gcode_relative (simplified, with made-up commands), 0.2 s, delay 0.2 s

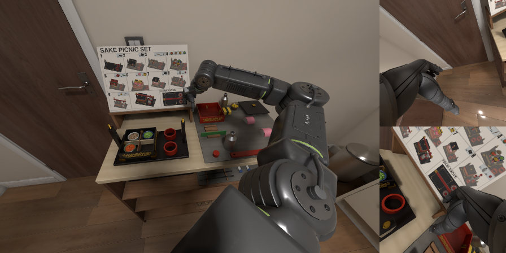R 498 -400 992, 1 2 -100, 98 -21 0, 41, tips 13 2 104, 12 76 105, 5 36 62, -8 34 55, -18 33 49. L 428 341 1163, 0 0 -100, -100 0 0, 81, tips 13 10 103, 18 -89 104, 3 -90 105, -11 -90 102, -24 -88 86. Base. Head -42 43. Camera 114 -56 1330, 54 -50 -68, -67 -74 0

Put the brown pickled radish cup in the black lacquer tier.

T1 G91 G1 X-12.7 Y-44.7 Z-4.1 A0.0 B0.2 C-3.9 S41.4
